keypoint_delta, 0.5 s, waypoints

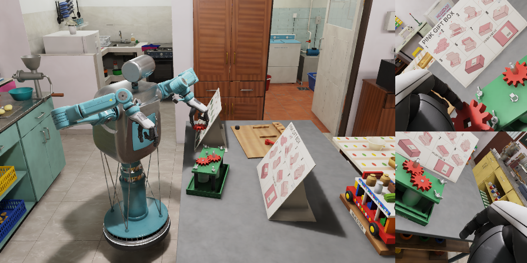R -222 609 1254, 1 100 0, 83 0 -56, 42, tips 15 8 125, 15 86 125, 6 43 74. L 7 610 1443, -1 100 -1, -99 -1 14, 30, tips 15 -15 124, 16 -76 126, 6 -44 63. Base. Camera 854, 0 41 91, 100 1 0

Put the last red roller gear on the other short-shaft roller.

R500500501497499501504499496t500499500i501500500m500500501 L500499501515501497485500501t501486498i501514498m500500500 B558392573
